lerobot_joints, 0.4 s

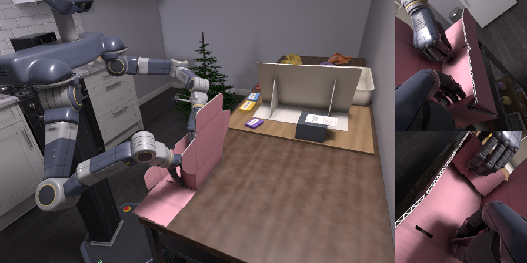R joints 74 42 -73 103 67 -79 -54, 455 -237 19, 19 -7 -98, 43 90 2, 0, tips 16 38 124, 21 50 125, 4 51 123, -13 50 121, -27 51 109. L joints 23 76 -89 82 98 -56 -47, 475 -40 47, 10 -4 -99, 10 99 -3, 47, tips 15 -18 124, 21 -79 125, 4 -80 125, -13 -80 122, -28 -79 109. Torso joints 566. Base. Camera 640 -878 587, -16 86 -49, 99 14 -8
{"right_j1.pos": 74.2, "right_j2.pos": 41.6, "right_j3.pos": -72.5, "right_j4.pos": 103.5, "right_j5.pos": 66.5, "right_j6.pos": -79.4, "right_j7.pos": -53.9, "right_grip.pos": 0, "right_thumb_x.pos": 15.8, "right_thumb_y.pos": 38.0, "right_thumb_z.pos": 124.0, "right_index_x.pos": 21.4, "right_index_y.pos": 50.3, "right_index_z.pos": 125.1, "right_middle_x.pos": 4.2, "right_middle_y.pos": 51.2, "right_middle_z.pos": 123.2, "right_ring_x.pos": -12.7, "right_ring_y.pos": 49.9, "right_ring_z.pos": 120.8, "right_little_x.pos": -27.2, "right_little_y.pos": 51.2, "right_little_z.pos": 108.9, "left_j1.pos": 23.4, "left_j2.pos": 75.9, "left_j3.pos": -89.2, "left_j4.pos": 81.7, "left_j5.pos": 98.2, "left_j6.pos": -55.8, "left_j7.pos": -46.5, "left_grip.pos": 49, "left_thumb_x.pos": 15.3, "left_thumb_y.pos": -17.5, "left_thumb_z.pos": 124.2, "left_index_x.pos": 21.2, "left_index_y.pos": -78.5, "left_index_z.pos": 125.4, "left_middle_x.pos": 4.3, "left_middle_y.pos": -80.3, "left_middle_z.pos": 125.5, "left_ring_x.pos": -13.0, "left_ring_y.pos": -80.4, "left_ring_z.pos": 121.8, "left_little_x.pos": -27.6, "left_little_y.pos": -78.6, "left_little_z.pos": 109.4, "t1.pos": 565.6, "forward.pos": 0.0, "left.pos": 0.0, "turn_left.pos": 0.0}

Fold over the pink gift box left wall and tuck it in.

{"right_j1.pos": 74.3, "right_j2.pos": 40.7, "right_j3.pos": -73.8, "right_j4.pos": 101.9, "right_j5.pos": 65.5, "right_j6.pos": -79.1, "right_j7.pos": -55.3, "right_grip.pos": 0, "right_thumb_x.pos": 16.9, "right_thumb_y.pos": 58.0, "right_thumb_z.pos": 116.1, "right_index_x.pos": 20.3, "right_index_y.pos": 39.7, "right_index_z.pos": 120.4, "right_middle_x.pos": 4.3, "right_middle_y.pos": 50.0, "right_middle_z.pos": 122.6, "right_ring_x.pos": -12.2, "right_ring_y.pos": 48.8, "right_ring_z.pos": 120.5, "right_little_x.pos": -27.3, "right_little_y.pos": 51.2, "right_little_z.pos": 108.9, "left_j1.pos": 25.9, "left_j2.pos": 81.8, "left_j3.pos": -96.3, "left_j4.pos": 96.6, "left_j5.pos": 80.8, "left_j6.pos": -49.6, "left_j7.pos": -9.3, "left_grip.pos": 60, "left_thumb_x.pos": 15.1, "left_thumb_y.pos": -11.6, "left_thumb_z.pos": 124.2, "left_index_x.pos": 21.2, "left_index_y.pos": -83.0, "left_index_z.pos": 125.5, "left_middle_x.pos": 4.3, "left_middle_y.pos": -86.3, "left_middle_z.pos": 124.4, "left_ring_x.pos": -12.0, "left_ring_y.pos": -85.4, "left_ring_z.pos": 121.8, "left_little_x.pos": -27.7, "left_little_y.pos": -85.1, "left_little_z.pos": 109.4, "t1.pos": 564.5, "forward.pos": -0.1, "left.pos": 0.1, "turn_left.pos": 0.0}
